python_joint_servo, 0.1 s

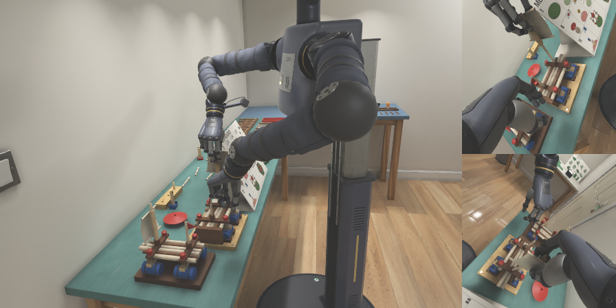R joints 83 39 -106 130 52 -47 33, 359 -20 259, 0 -4 -100, 35 94 -4, 17, tips 15 30 125, 24 60 125, 6 64 125, -10 41 61, -21 40 55. L joints 66 69 -107 128 49 -30 13, 351 174 179, 0 0 -100, -48 88 0, 20, tips 15 -29 125, 23 -64 125, 7 -65 125, -10 -40 66, -21 -39 60. Torso joints 829. Base. Camera 429 975 620, -11 -94 -33, -99 14 -7
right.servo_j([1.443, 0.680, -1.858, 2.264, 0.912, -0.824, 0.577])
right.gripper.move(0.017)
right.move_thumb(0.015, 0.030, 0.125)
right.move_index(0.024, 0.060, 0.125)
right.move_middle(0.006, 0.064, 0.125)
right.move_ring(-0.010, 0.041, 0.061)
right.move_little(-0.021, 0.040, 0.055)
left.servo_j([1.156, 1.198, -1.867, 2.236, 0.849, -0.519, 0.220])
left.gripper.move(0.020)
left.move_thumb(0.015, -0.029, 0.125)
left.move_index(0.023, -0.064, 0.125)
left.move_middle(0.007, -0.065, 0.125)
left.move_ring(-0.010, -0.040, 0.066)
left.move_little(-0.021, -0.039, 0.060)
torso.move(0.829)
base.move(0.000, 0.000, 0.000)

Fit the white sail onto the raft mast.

right.servo_j([1.390, 0.675, -1.873, 2.237, 0.851, -0.806, 0.579])
right.gripper.move(0.002)
right.move_thumb(0.015, 0.035, 0.123)
right.move_index(0.023, 0.057, 0.125)
right.move_middle(0.006, 0.061, 0.124)
left.move_little(-0.021, -0.039, 0.059)
